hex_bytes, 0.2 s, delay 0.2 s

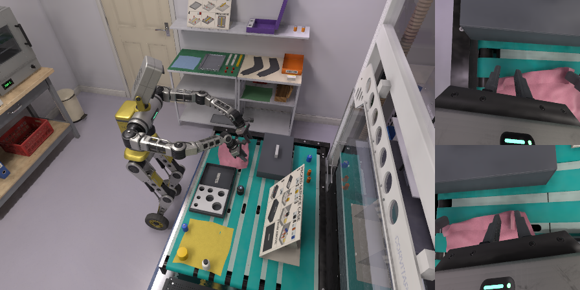R 124 1318 1172, 57 82 -5, -8 0 -100, 30. L 167 1316 1331, 48 85 -22, -42 0 -91, 30. Base. Camera 1370, -3 71 70, 100 4 0

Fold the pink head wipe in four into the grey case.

6D780E65281370E744B156C77FC65E7ED7418BEAD7800800800
